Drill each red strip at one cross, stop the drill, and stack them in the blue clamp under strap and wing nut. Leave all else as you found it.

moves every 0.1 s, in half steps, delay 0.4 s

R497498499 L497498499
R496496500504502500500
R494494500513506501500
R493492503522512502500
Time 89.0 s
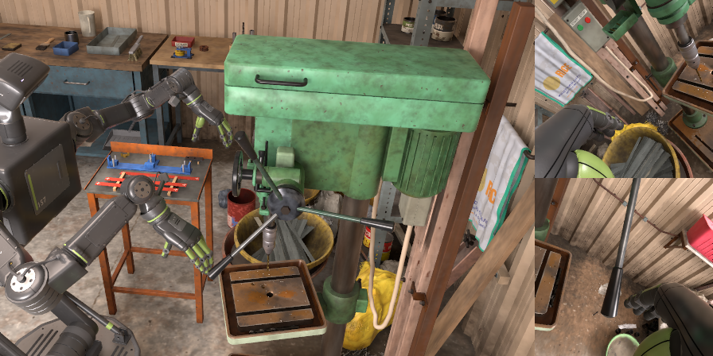C532 R459711485501600500597499476096t515488623i521606624m504606625r487607622l472604602e386693438 L461702618500600500403500525096t515512623i521394624m504394625r487393622l472396602e391696668

R491490505529516504500
R489486506538520505500
R486484509549524505500
R483484513553528506500
R483484513558530506500
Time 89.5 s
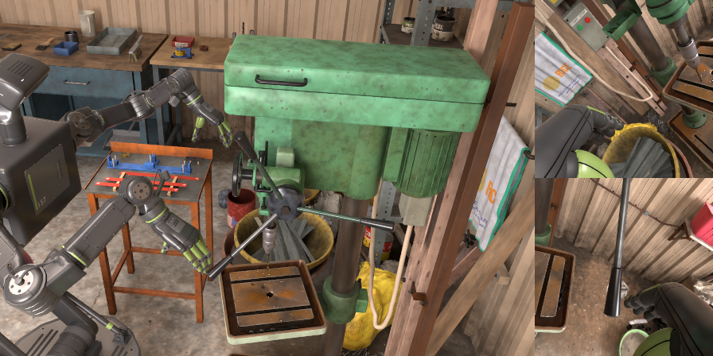C532 R457709486499599515595505469096t515488623i521606624m504606625r487607622l472604602e386695437 L461702618500600500403500525096t515512623i521394624m504394625r487393622l472396602e391696668

R482482509560532507500
R481482505559532510500e475544490
R482480496558530512500
R483476483557530515500
R483472472556532518500
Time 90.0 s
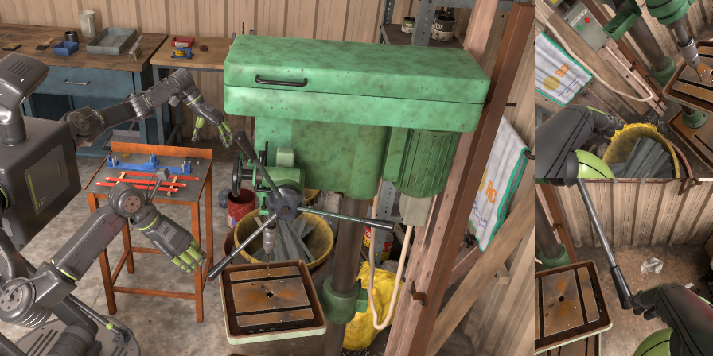C532 R455705491504582557585527455096t515488623i521606624m504606625r487607622l472604602e382701434 L461702618500600500403500525096t515512623i521394624m504394625r487393622l472396602e391696668

R480474469556532519500
R480474469556530519500
R481472471556530519500
R477474466556530519500
R473478457555528522500
